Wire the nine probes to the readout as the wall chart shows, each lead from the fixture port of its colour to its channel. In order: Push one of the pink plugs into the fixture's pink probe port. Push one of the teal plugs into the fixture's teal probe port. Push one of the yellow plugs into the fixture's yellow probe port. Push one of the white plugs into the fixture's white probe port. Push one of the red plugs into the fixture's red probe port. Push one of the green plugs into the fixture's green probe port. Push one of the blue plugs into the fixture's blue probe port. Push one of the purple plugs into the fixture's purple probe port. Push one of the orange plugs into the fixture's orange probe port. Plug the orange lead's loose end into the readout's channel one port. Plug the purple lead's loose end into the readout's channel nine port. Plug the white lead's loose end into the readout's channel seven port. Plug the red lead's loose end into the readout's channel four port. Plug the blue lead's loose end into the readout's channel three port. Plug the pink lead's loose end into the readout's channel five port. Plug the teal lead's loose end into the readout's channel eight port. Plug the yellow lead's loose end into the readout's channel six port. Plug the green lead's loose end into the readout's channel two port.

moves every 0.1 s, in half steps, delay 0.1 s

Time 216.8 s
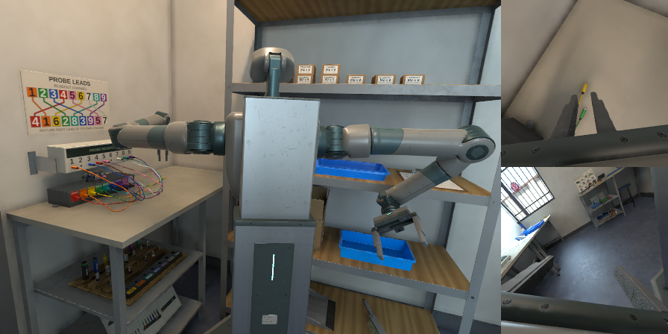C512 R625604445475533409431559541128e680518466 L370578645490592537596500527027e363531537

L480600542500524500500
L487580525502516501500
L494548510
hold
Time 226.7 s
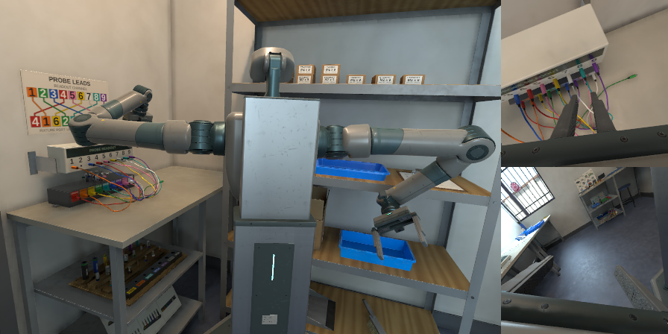C512 R625604445475533409431559541128e680518466 L356549582473594519558500581027e350522496

L560530590495546496500
L547538589497546497500e515514567
L539544588497544497500e516512561
L530550584497544497500e516514555
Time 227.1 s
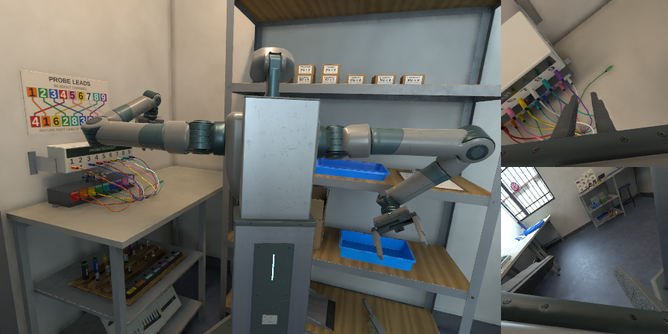C512 R625604445475533409431559541128e680518466 L366555599481596522578501562027e352525510

L523558584497544497500e518520555
L515566582497546497500e520528552
L508574579496546498500e521530552
L502582577496544498500
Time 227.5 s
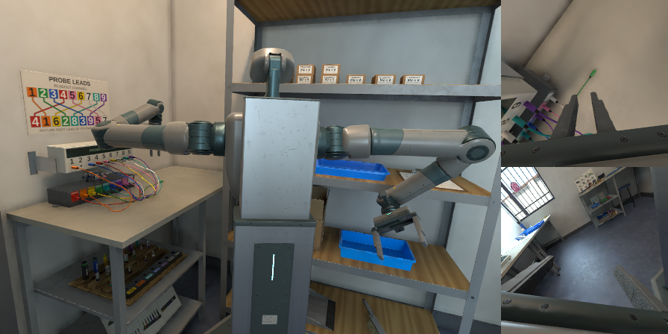C512 R625604445475533409431559541128e680518465 L370566614490597523592500538027e355528520

L499592574496544498500
L497602570496542498500
L495606559497536501500
L494608541497528501500
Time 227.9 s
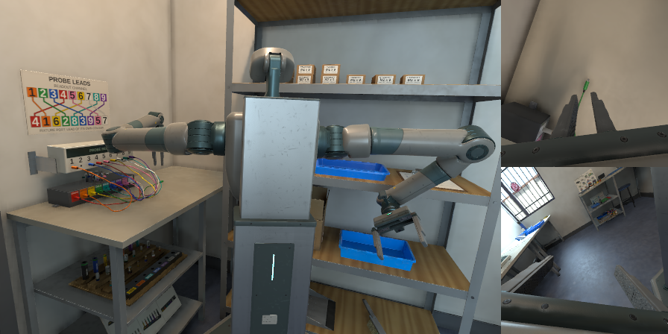C512 R625604445475533409431559541128e680518466 L370582628498598521599499512027e360534530

L494586524499518502500
L496550509
hold
hold
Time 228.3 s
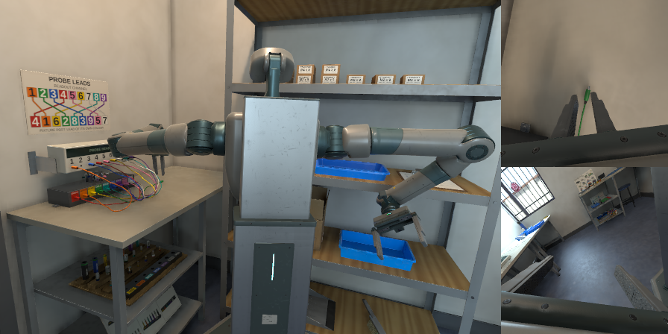C512 R625604445475533409431559541128e680518466 L369596632500598520600500502027e363540534

hold
L501504498500502500504
L501512498501504498500
L501516498501506498500
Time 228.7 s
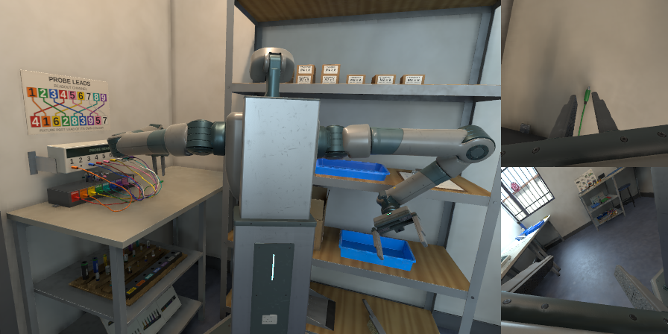C512 R625604445475533409431559541128e680518466 L370597632500598520600500501031e363540534

L501516498
L501514498502506501500
L502514501502506501500
L507514503502508501500e497474503
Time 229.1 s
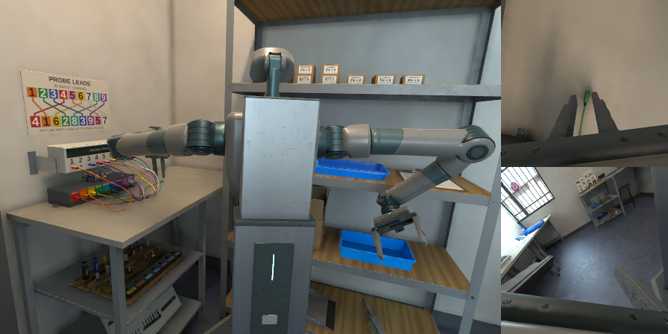C512 R625604445475533409431559541128e680518466 L370600632501598521600500497031e363541534

L507514503500506500500e494442504
L499516497500504500500e491426501
L494526493e494442500
L492534492e497470501
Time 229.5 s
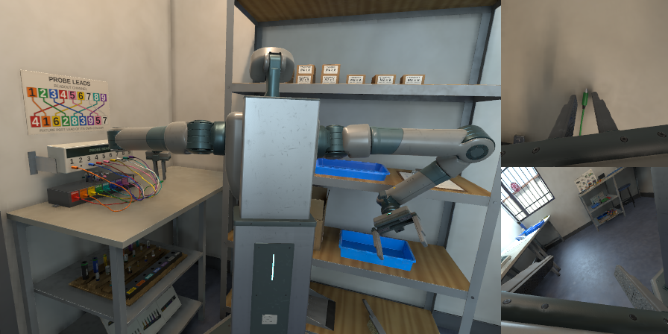C512 R625604445475533409431559541128e680518466 L370603633501598521600500494031e362534534

L497526497e501490503
hold
hold
L501500498
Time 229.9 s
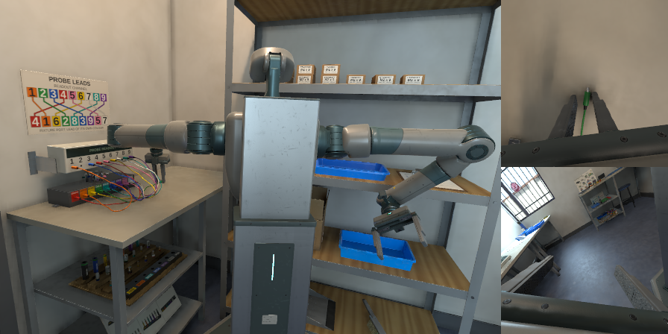C512 R625604445475533409431559541128e680518466 L370607632501598521600500494031e361530534

hold
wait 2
L501500498500500500469
hold
hold
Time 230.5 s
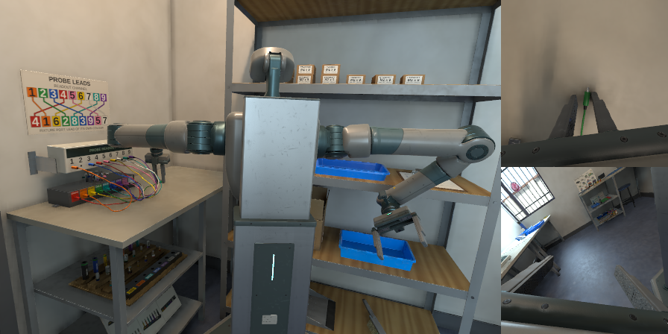C512 R625604445475533409431559541128e680518466 L370607632501598521600500494014e361530534

hold
hold
hold
L506466496
L516430492
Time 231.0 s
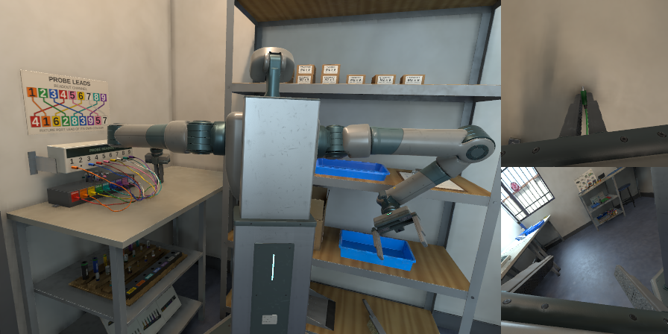C512 R625604445475533409431559541128e680518466 L370607632501598521600500494010e361530534

L537402483
L562404472
L589436459
L606470449
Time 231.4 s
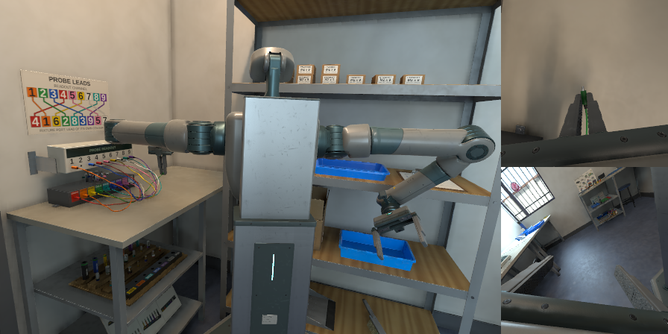C512 R625604445475533409431559541128e680518466 L377592629501598522600500494010e360526532

L611492436
L608498424e488496477
L593490407e487490464
L578476392
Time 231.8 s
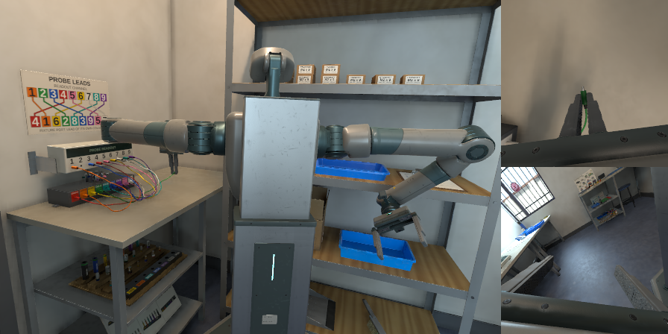C512 R625604445475533409431559541128e680518466 L394590620500598522600501494010e358524528

L558462383
L542454379
L523448377
L507444375
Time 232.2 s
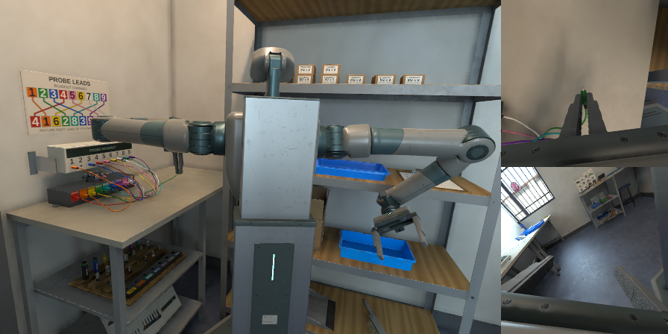C512 R625604445475533409431559541128e680518466 L407584598501597522600501494010e355522518

L489446376496496498500
L475448374496490498500
L461452377496480498500
L449456379498470499500
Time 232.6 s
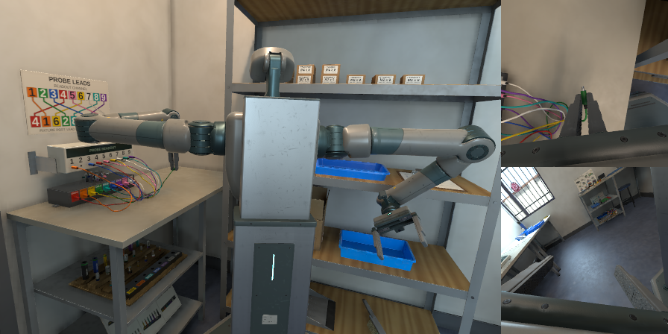C512 R625604445475533409431559541128e680518466 L406575580501598522600500496010e350521501

L440458384498462499500
L434462390498456499500
L430466397496454498500e504518387
L430468403496452498500e514526395
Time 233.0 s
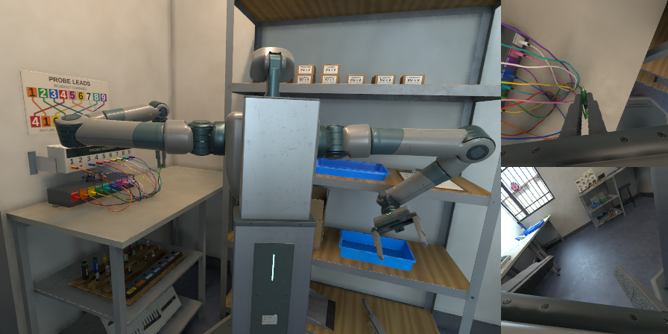C512 R625604445475533409431559541128e680518466 L395567557496598521598500521010e349522479

L428470409496452498500e514530404
L425472414497452501500e516522409
L423476420496452500500e518510410
L419478425498452499500e525492409
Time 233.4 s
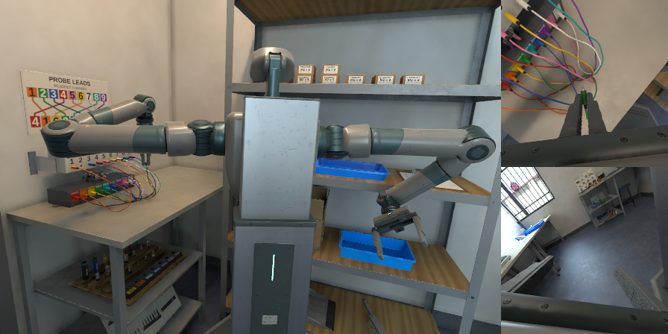C512 R625604445475533409431559541128e680518466 L382562541491598518588499548010e352526461

L411482432498452499500e529470406
Re501496507 L404486440498454499500e534448408
L395490456497454501500e533428423
Re498504495 L388498472499454502500e526434448
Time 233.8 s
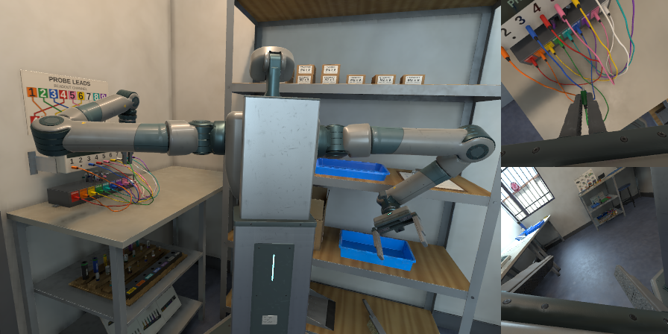C512 R625604445475533409431559541128e680517467 L369559530488598514573499568010e357523444

L378504490499454502500
L373514503499454502500
L373524514499458502500
L379530521501462503500
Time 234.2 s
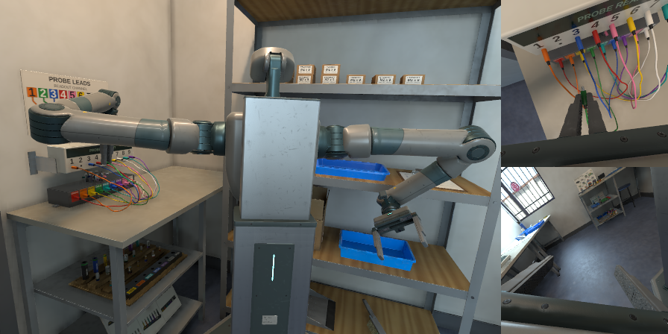C512 R625604445475533409431559541128e680518466 L348560527485599509551499586010e360514438

L392530524501474503500e484504539
L411528526501486503500e484510539
L445518518
hold
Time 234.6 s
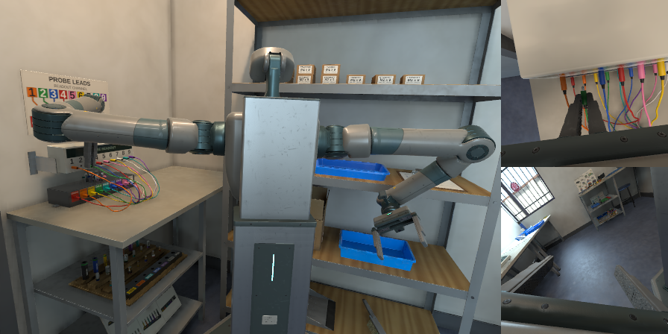C512 R625604445475533409431559541128e680518466 L327566531484599506534500594010e357513445

hold
hold
hold
L500500500
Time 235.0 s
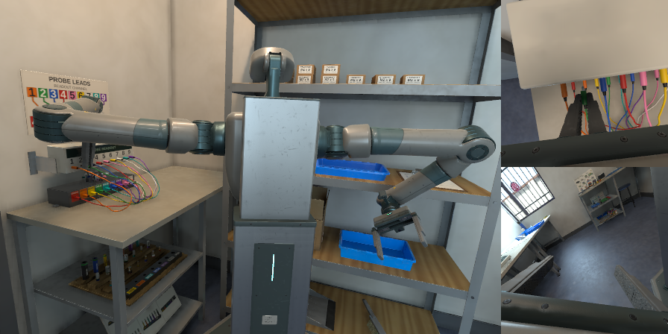C512 R625604445475533409431559541128e680518466 L325566531483598506534500594010e357514446

hold
L499500502
hold
hold
hold
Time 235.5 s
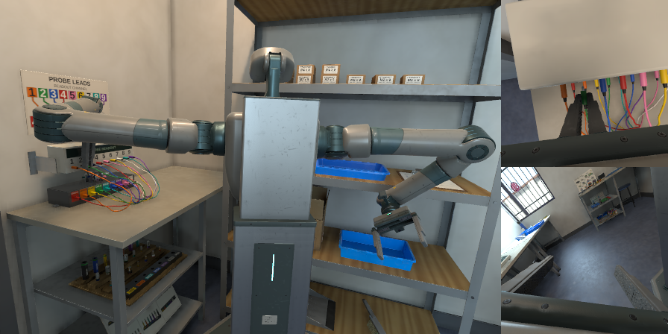C512 R625604445475533409431559541128e680518466 L325567532483598506534500594010e356514446

L495496502
L489494506
L479494509
L474498511
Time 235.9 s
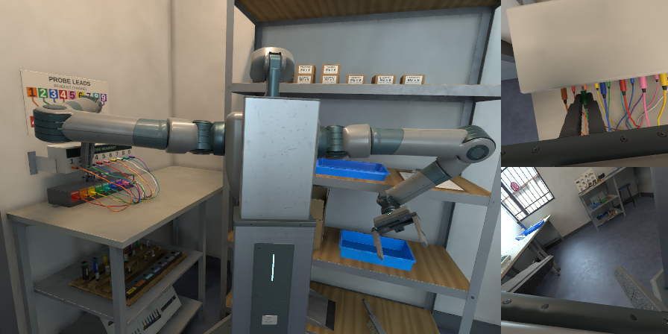C512 R625604445475533409431559541128e680518466 L324566532483598506534500594010e356514447

L469498511
L469500511
L472500510501498503500
hold
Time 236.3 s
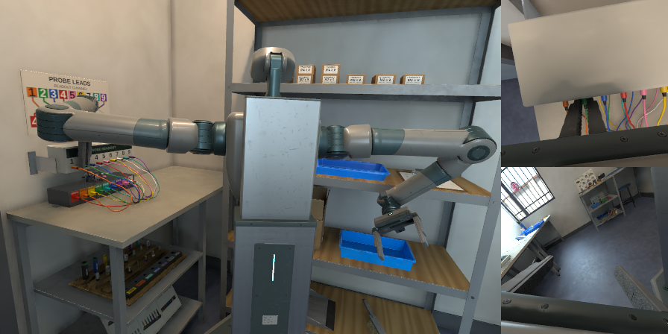C512 R625604445475533409430559541128e680518466 L320566533485599506534500594010e355514450

hold
hold
L493500501
L503500499
L505500498
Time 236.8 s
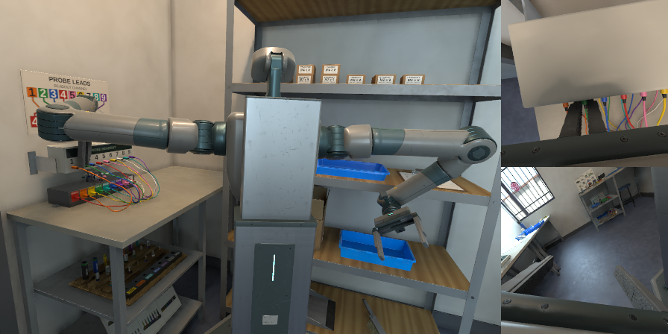C512 R625604445475533409430559541128e680518466 L320566533485599505534500594010e355514451

hold
hold
hold
L503498499500500500513
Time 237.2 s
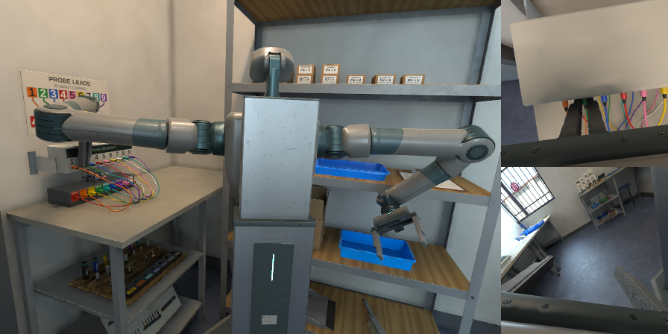C512 R625604445475533409431559541128e680518466 L320566534483598506533500594010e355514449

hold
hold
hold
hold
hold
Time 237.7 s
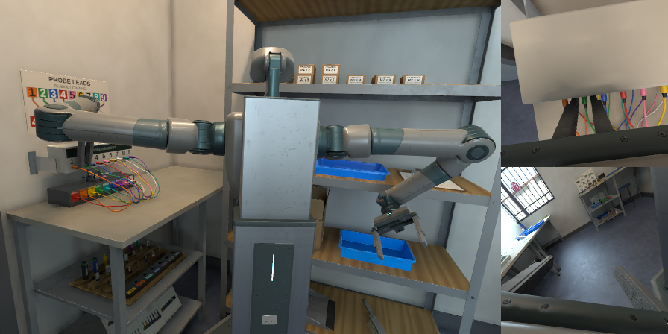C512 R625604445475533409431559541128e680518466 L321566533483598506533500594023e355514449

hold
hold
L503498499
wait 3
L505474498
L513450499e498504506
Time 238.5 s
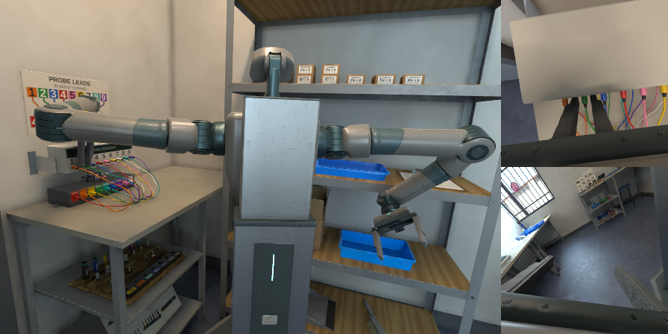C512 R625604445475533409431559541128e680518466 L321566533483598506533500594023e356514449

L533434509503500503500
L553436522503500508500
L574456542506500518500
L587480556509500525500
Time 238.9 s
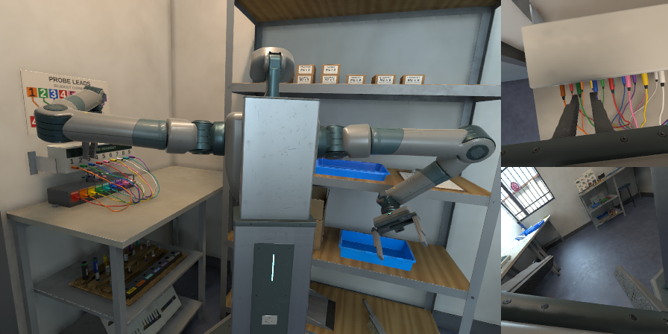C512 R625604445475533409431559541128e680518466 L327555536480598508533499594023e355514450

L592504565511500531500
L593516567512500533500e485510550
L591522567511502531500e482518568
L583522561510502524500
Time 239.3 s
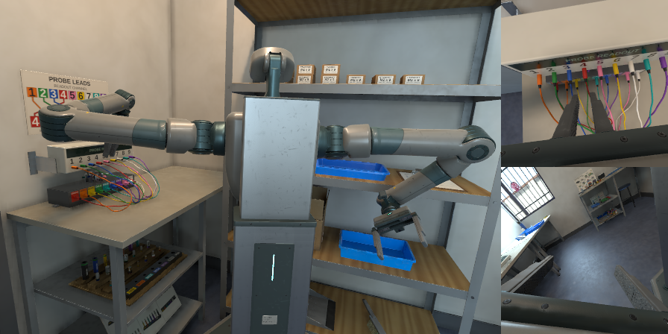C512 R625604445475533409431559541128e680518466 L343556547461591513533500594023e353514456

L556518541507500514500
L526508520504500506500
hold
hold
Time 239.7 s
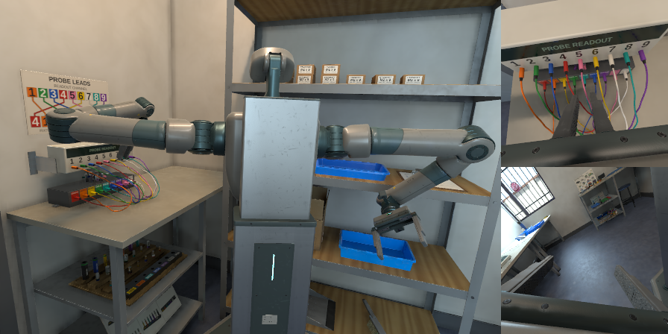C512 R625604445475533409431559541128e680518466 L352558554453587517533500594023e351517466

L501500498500500500540
L501500498500500500540
L503500499500500500540
L501498498500500500536
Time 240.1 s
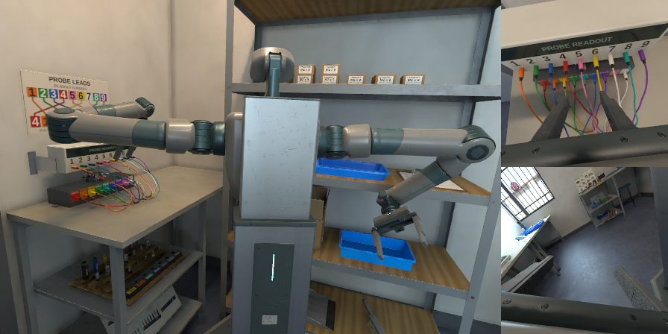C512 R625604445475533409431559541128e680518466 L352558554453587517533500594063e351517467

hold
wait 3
R500496500 L500496500
R500486500e500486500 L500486500e500486500
R501470498e501472498 L500470500e500472500
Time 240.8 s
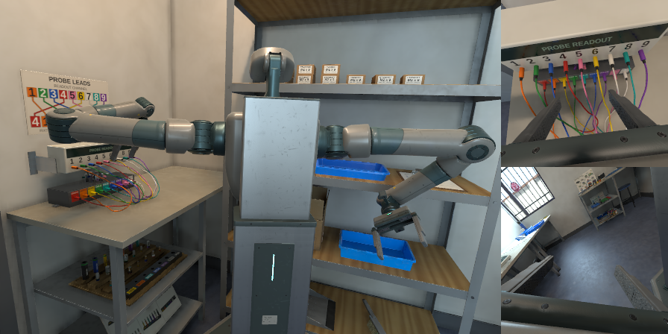C512 R625604445475533409431559541128e680518466 L352558554453587517533500594100e351517467

R499454497e501454498 L501452498e500454500
R499440497e498444495 L501440498e500448500
R500442500e499446493 L501442498e499452502
R501444498e498448495 L501444498e500452500
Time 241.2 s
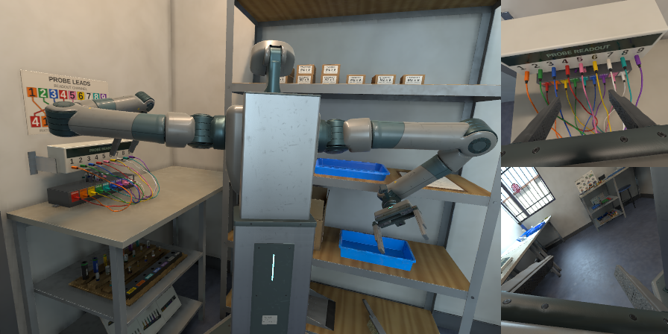C512 R625597445475533409431559541128e680511465 L352551554453586517533500594100e351510467

R500452500e500452500 L500450500e498454499
R501454498e501454503 L501452498e501452498
R500458500e501456503 L500456500e498456499
R500454500e501454503 L501452498e500452500
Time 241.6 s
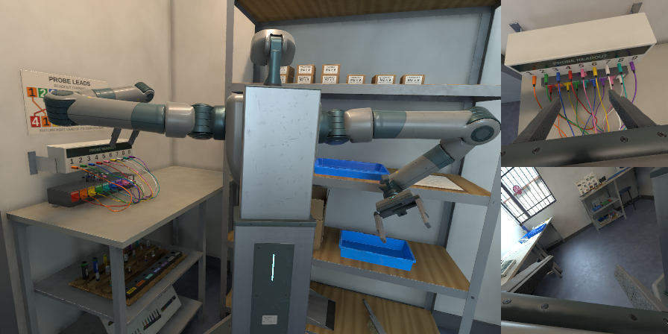C512 R625587445475533409431559541128e680502464 L352542554453587517533500594100e351502467

R500450500e500452500 L500450500e500450500
R501452498e500452500 L499452497e501452498
R501456498e500456500 L499456497e501456498
R501464498e502462505 L501462498e501458498
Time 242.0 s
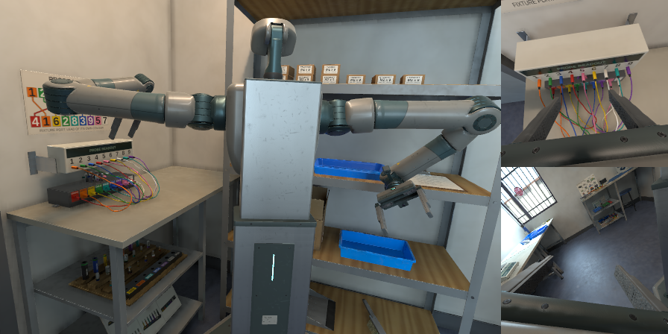C512 R625579445475533409431559541128e680493464 L352533554453587517533500594100e351493467

R500474500e503470512 L500472500e500462496
hold
hold
hold
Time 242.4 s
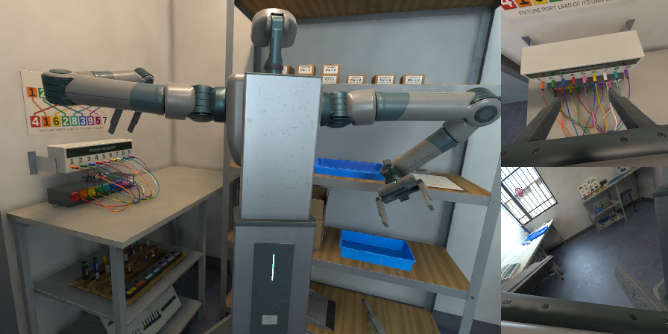C512 R625574445475533409431559541128e680488466 L352528554453587517533500594100e351487467

L501498498
hold
hold
hold
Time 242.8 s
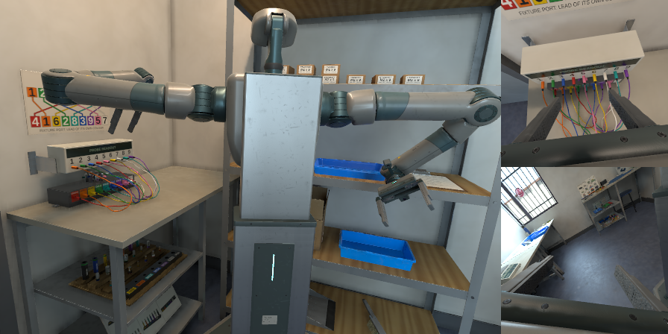C512 R625574445475533409431559541128e680488466 L352528554453587517533500594100e351487467

hold
hold
hold
hold
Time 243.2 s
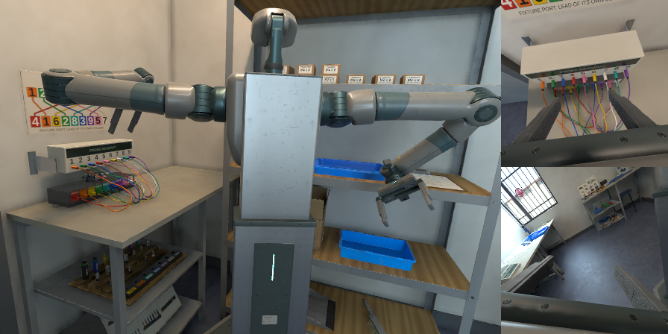C512 R625574445475533409431559541128e680488466 L352528554453587517533500594100e351487467

hold
R501500498
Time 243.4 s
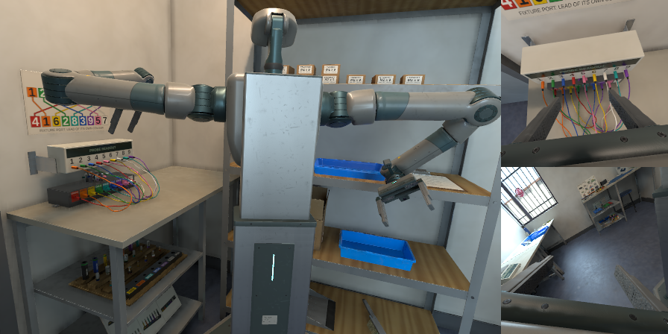C512 R625574445475533409431559541128e680488466 L352528554453587517533500594100e351487467

done
